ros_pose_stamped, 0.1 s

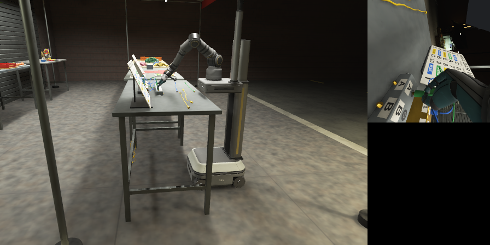R 523 21 889, 61 -3 -79, 23 96 15, 0, tips 11 32 102, 13 51 104, 6 37 58. Base. Camera 621 1943 1203, -15 -94 -31, -99 15 2
pose: {position: {x: 0.5229, y: 0.0211, z: 0.8887}, orientation: {x: 0.136, y: 0.936, z: 0.034, w: 0.323}}
gripper: {position: 0.0000}
thumb: {thumb_x: 0.0105, thumb_y: 0.0324, thumb_z: 0.1025}
index: {index_x: 0.0134, index_y: 0.0511, index_z: 0.1043}
middle: {middle_x: 0.0057, middle_y: 0.0367, middle_z: 0.0576}
base: {forward: 0.0000, left: 0.0000, turn_left: 0.000}

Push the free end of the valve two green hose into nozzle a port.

pose: {position: {x: 0.5208, y: 0.0196, z: 0.8840}, orientation: {x: 0.136, y: 0.936, z: 0.033, w: 0.322}}
thumb: {thumb_x: 0.0135, thumb_y: 0.0339, thumb_z: 0.1030}
index: {index_x: 0.0134, index_y: 0.0487, index_z: 0.1038}
middle: {middle_x: 0.0057, middle_y: 0.0366, middle_z: 0.0577}
base: {forward: 0.0000, left: 0.0001, turn_left: 0.000}
